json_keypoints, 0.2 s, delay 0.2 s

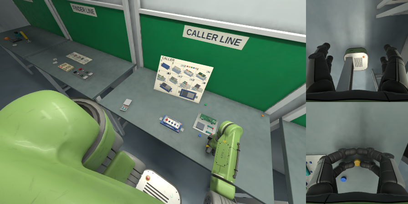R 466 -167 7, 0 -5 -100, -100 1 0, 0, tips 18 -8 131, 18 6 131, -18 14 131, -18 -14 131. L 61 597 96, 0 0 -100, 99 -11 0, 126, tips 18 74 147, 18 -74 147, -18 -74 147, -18 74 147. Base. Camera 96 41 742, 53 32 -78, 52 -85 0
{"right": {"points": [465.3, -161.1, 127.1, 475.8, -167.1, 7.3, 455.8, -166.9, 7.2], "thumb": [18.4, -7.6, 130.9], "index": [18.4, 6.0, 131.5], "middle": [-18.4, 14.0, 131.5], "ring": [-18.4, -13.9, 131.3]}, "left": {"points": [61.6, 597.2, 215.5, 134.0, 589.2, 95.4, -11.3, 604.6, 95.6], "thumb": [18.4, 74.0, 146.6], "index": [18.4, -74.1, 146.5], "middle": [-18.4, -74.1, 146.5], "ring": [-18.4, 74.1, 146.5]}, "base": [0.0, 0.0, 0.000]}

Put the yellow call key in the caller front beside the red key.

{"right": {"points": [466.5, -153.8, 151.7, 477.0, -159.8, 31.9, 457.0, -159.7, 31.8], "thumb": [18.4, -7.6, 129.9], "index": [18.4, 2.2, 128.8], "middle": [-18.4, 9.0, 128.5], "ring": [-18.4, -9.9, 129.3]}, "left": {"points": [61.5, 597.0, 215.6, 134.1, 589.1, 95.6, -11.2, 604.5, 95.7]}}
